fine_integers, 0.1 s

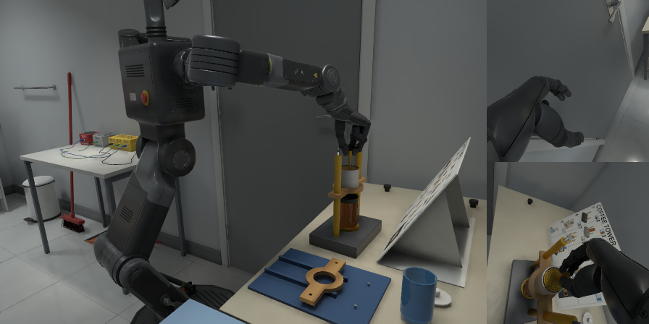R 252 -562 267, 0 0 -100, 95 -31 0, 4, tips 14 37 124, 24 55 125, 6 57 125, -10 43 56, -22 42 51. L 447 287 418, 0 0 -100, -95 30 0, 70, tips 15 -4 124, 24 -89 126, 6 -90 126, -10 -40 66, -22 -39 59. Base. Camera -557 -1092 503, 61 75 -27, 77 -64 -5
25197,-56242,26735,25429,18435,-16,421,1438,3656,12404,2354,5453,12516,568,5702,12511,-994,4342,5560,-2195,4222,5074,44749,28685,41831,-18591,25292,-61,7019,1484,-411,12436,2383,-8887,12587,618,-8973,12568,-1020,-3996,6599,-2152,-3906,5940,0,0,0

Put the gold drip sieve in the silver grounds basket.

25133,-56211,25062,25428,18434,-25,0,1487,4858,12007,2189,4923,12301,555,4915,12125,-1009,4283,5579,-2144,4177,5112,44760,28683,41827,-18594,25294,-55,7052,1490,-417,12437,2380,-8905,12586,615,-8990,12570,-1023,-3998,6542,-2125,-3909,5945,-1,0,3
